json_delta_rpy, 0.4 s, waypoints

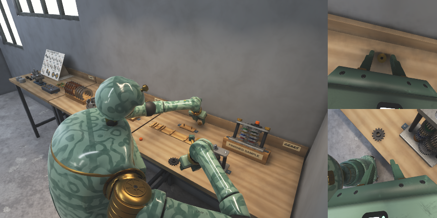R 383 4 956, 1 50 -86, 100 0 1, 44. L 702 411 881, 42 26 -87, 50 -87 -2, 46. Base. Camera 40 -594 1648, 32 81 -49, 93 -37 -2

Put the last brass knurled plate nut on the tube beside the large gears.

{"right": {"position": {"x": -0.1, "y": 0.0, "z": 0.1}}, "left": {"position": {"x": -0.4, "y": 0.1, "z": -12.7}, "rotation": {"roll": -0.2, "pitch": 0.2, "yaw": 0.8}}, "base": {"forward": -0.2, "left": 0.2, "turn_left": 0.1}}
